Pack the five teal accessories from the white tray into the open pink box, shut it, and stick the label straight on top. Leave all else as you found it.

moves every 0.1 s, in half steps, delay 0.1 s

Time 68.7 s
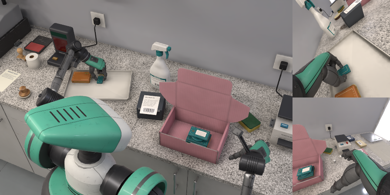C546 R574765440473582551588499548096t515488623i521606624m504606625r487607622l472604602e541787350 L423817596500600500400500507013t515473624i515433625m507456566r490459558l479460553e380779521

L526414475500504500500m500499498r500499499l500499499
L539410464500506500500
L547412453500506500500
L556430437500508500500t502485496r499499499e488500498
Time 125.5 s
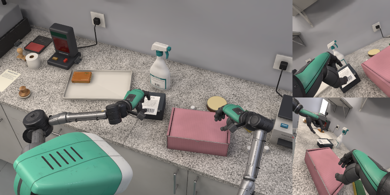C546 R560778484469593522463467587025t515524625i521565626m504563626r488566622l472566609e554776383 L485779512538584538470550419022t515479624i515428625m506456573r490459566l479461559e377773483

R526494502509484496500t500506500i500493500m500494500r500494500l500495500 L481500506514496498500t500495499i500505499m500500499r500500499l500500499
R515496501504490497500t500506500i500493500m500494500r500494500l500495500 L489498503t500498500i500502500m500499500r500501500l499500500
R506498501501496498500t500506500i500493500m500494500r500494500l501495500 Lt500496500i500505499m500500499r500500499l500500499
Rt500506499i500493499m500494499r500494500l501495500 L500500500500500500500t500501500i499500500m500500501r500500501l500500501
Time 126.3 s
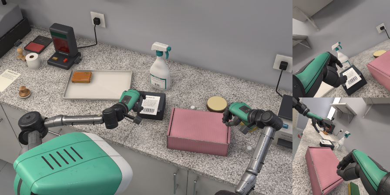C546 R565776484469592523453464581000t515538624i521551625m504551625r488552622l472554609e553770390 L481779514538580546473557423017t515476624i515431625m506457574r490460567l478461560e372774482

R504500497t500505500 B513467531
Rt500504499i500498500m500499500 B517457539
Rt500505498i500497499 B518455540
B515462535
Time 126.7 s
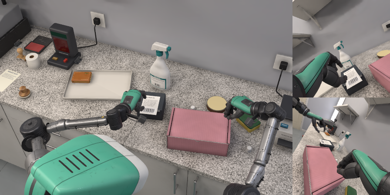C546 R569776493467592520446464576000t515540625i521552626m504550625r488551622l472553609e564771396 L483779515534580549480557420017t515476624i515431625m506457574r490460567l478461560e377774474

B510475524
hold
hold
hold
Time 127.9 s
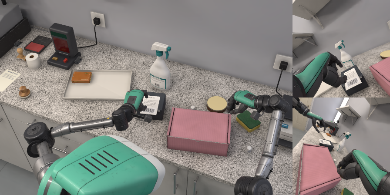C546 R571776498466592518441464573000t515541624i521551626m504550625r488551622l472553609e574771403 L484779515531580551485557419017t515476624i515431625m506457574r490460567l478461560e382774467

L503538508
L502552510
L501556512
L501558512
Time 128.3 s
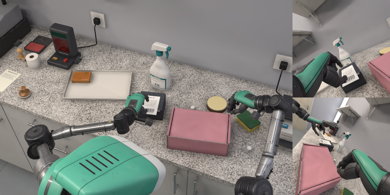C546 R572776498466592518442464573000t515541624i521551626m504550625r488551622l472553609e574771403 L485788517531580551485557419018t515476624i515431625m506457574r490460567l478461560e381777466

L501558512
L503556515e500514496
L503546520
L504526527
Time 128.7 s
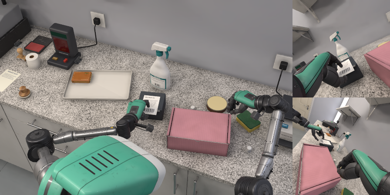C546 R572776498466592518442464573000t515541624i521551626m504550625r488551622l472553609e574771403 L486800520531580551485557419018t515476624i515431625m506457574r490460567l478461560e381781465

L503508529
L504490522
L504480513
L503474508
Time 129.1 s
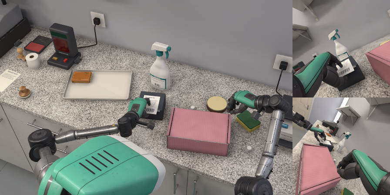C546 R572776498466592518442464573000t515541624i521551626m504550625r488551622l472553609e574771403 L487801526531580551485557419018t515476624i515431625m506457574r490460567l478461560e383782465

L500474504
L499476506
L501480507
L502486505
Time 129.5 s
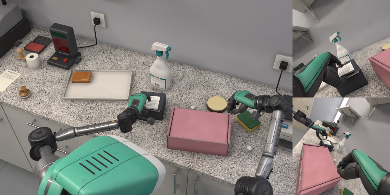C546 R572776498466592518442464573000t515541624i521551626m504550625r488551622l472553609e574771403 L487796527531580551485557419018t515476624i515431625m506457574r490460567l478461560e384780466

hold
hold
hold
Lt500495500i500504500
hold
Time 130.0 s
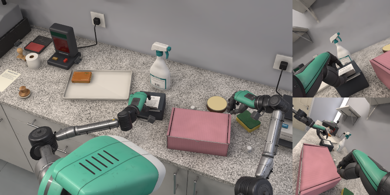C546 R572776498466592518442464573000t515541624i521551626m504550625r488551622l472553609e574771403 L487795528531580551485557419018t515476624i515431625m506457574r490460567l478461560e384780467

Li500504500
Lt500496500i500504500
Lt500496500i500504500
Li500504500
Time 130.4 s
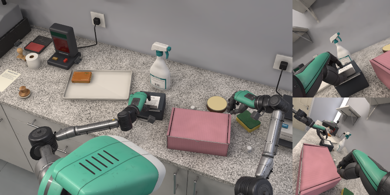C546 R572776498466592518442464573000t515541624i521551626m504550625r488551622l472553609e574771403 L487795528531580551485557419010t515471624i515435625m506457574r490460567l478461560e384780467

Lt500496500i500505500
Lt499496500i500505500
Lt500496500i501505500
Lt500496500i501505500
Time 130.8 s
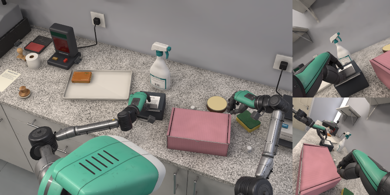C546 R572776498466592518442464573000t515541624i521551626m504550625r488551622l472553609e574771403 L487795528531580551485557419003t515466624i516441625m506456574r490460567l478461560e384780467

Lt500496500i500505500
Lt500496500i500505500
Lt500496500i501504500
Lt500495500i500501500
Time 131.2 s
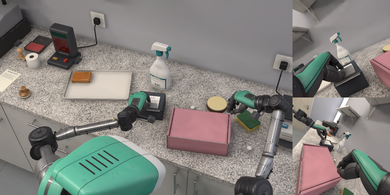C546 R572776498466592518442464573000t515541624i521551626m504550625r488551622l472553609e574771403 L487795528531580551485557419000t515462625i516445626m506456574r490460567l478461560e384780467

Lt500496499i501506498r500500499
L500502500t501492497i502510496m500500498r500500498l501500498
Lt501488495i502514495m500500497r500500497l501500497
Lt501485494i501510496m500500497r500500497
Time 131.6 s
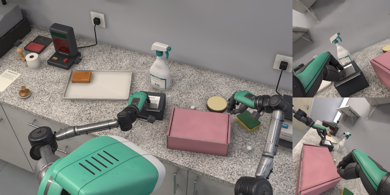C546 R572776498466592518442464573000t515541624i521551626m504550625r488551622l472553609e574771403 L487794527531580551485557419000t515463625i517449625m506456574r490460566l479461559e384779466

Lt501483494i501506498m500500497r500500497l501500497
Lt501485495m500500497r500500497
Lm500500497r500500497l501500498
Lm500500497r500500497l500500498
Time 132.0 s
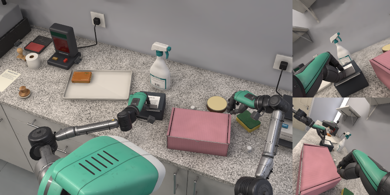C546 R572776498466592518442464573000t515541624i521551626m504550625r488551622l472553609e574771403 L487795527531580551485557419000t515463625i517451625m506456570r490460562l479461556e384780466

hold
L500492504m500500497r500500497l500500498
L501476507
L501462512m500500497r499499498l500499498
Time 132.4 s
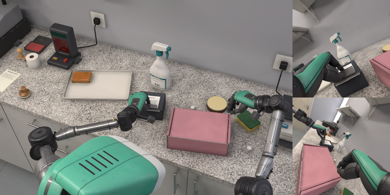C546 R572776498466592518442464573000t515541624i521551626m504550625r488551622l472553609e574771403 L487794527531581551485557419000t515463625i517451625m506456566r491460559l479461553e384779467

L502458513e504480509
L503456511
L502452510t502488496m500499499r500498499l500499499
L501450507
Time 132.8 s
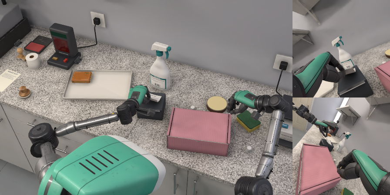C546 R572776498466592518442464573000t515541624i521551626m504550625r488551622l472553609e574771403 L487786530531580551485557419000t515461624i517451625m506456563r490459557l479460552e385776468

L502446505
L505440503
L510436498
L531444484501498498500e535478518
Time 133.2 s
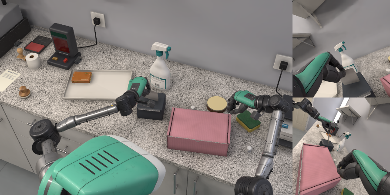C546 R572776498466592518442464573000t515541624i521551626m504550625r488551622l472553609e574771403 L488775531531580551485557419000t515461624i517451625m506455563r490458556l478459551e387773470

L563464470499496497500e566486525
L588486460499494497500e592496528
L601498458499492497500e603502522
L603502454497492496500t503487496r500499499l500499500e608500513
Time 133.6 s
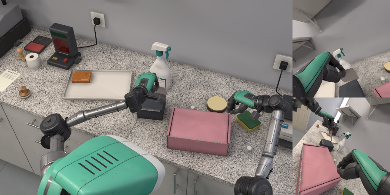C546 R571776498466592518441464573000t515541624i521551626m504550625r488551622l472553609e574771403 L499767526531580551488557419000t515461624i517451625m506455563r490458556l478459551e400770475

L601500453498492495500e610496505
L601500453498492495500e609494498
L600502455499494497500e609494489
L594502459499494497500e600492482
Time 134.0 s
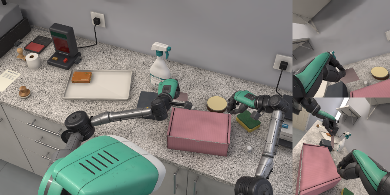C546 R572777498466592518442464573000t515541624i521551626m504550625r488551622l472553609e574771403 L521767516530580552494556417000t515461624i517451625m506455563r490457556l478458551e424769476

L583500462499494497500e586490477
L566500469499496497500e570492478
L545500478499496497500e548494482
L526500489
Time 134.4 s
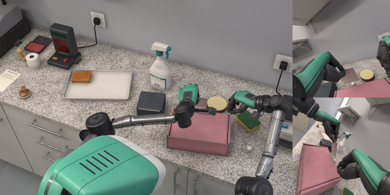C546 R572776498466592518442464573000t515541624i521551626m504550625r488551622l472553609e574771403 L539767508529580552499555417000t515461624i517450625m506455563r490457556l478458551e443767472

L509498496
L501500498
hold
hold
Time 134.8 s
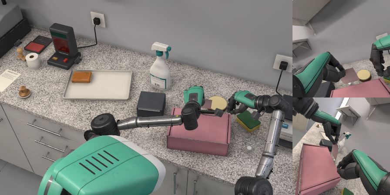C546 R572776498466592518442464573000t515541624i521551626m504550625r488551622l472553609e574771403 L543767506529580552500555416000t515461624i517450625m506455563r490457556l478458551e447767470

L498510495
L497522489
L496528487
L495526484
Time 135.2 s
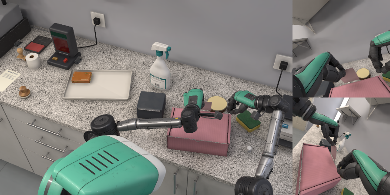C546 R572776498466592518442464573000t515541624i521551626m504550625r488551622l472553609e574771403 L542770505529580553500555416000t515461624i517450625m506455563r490457556l478458551e446768470

L495524479t504487495
L496520478
L495520475
L495520475
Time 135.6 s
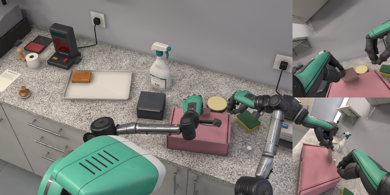C546 R572776498466592518442464573000t515541624i521551626m504550625r488551622l472553609e574771403 L541775500529580553500555416000t516461624i517450625m506455563r490457556l478458551e445772470

L495520475e497506501
L496522478
L497524480
L496524482
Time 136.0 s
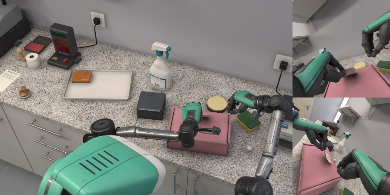C546 R572777498466592518442464573000t515541624i521551626m504550625r488551622l472553609e574771403 L540780495529580553500555416000t516461624i517450625m506455563r490457556l478458551e445774470

L496524482
L497522485
hold
L499504497
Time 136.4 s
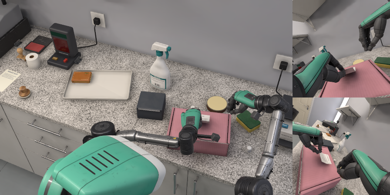C546 R572776498466592518442464573000t515541624i521551626m504550625r488551622l472553609e574771403 L539785492529580552500555416000t516461624i517450625m506455563r490457556l478458551e444777469

L500500500
hold
hold
hold
